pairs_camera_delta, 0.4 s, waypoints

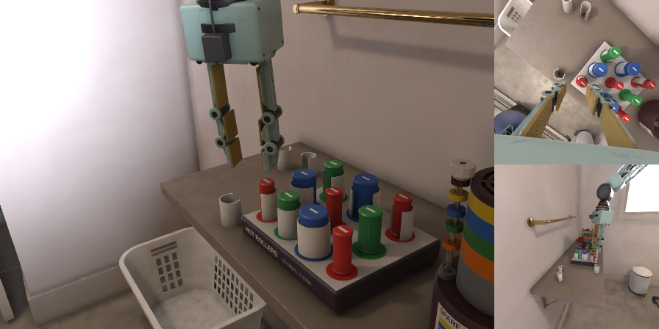R 6 -19 720, 13 86 49, 88 13 -46, 53. Camera 439, -7 -91 -41

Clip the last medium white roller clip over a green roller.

position x=-40 y=+26 z=+70 rotation rx=-3.6 ry=+7.4 rz=+6.9
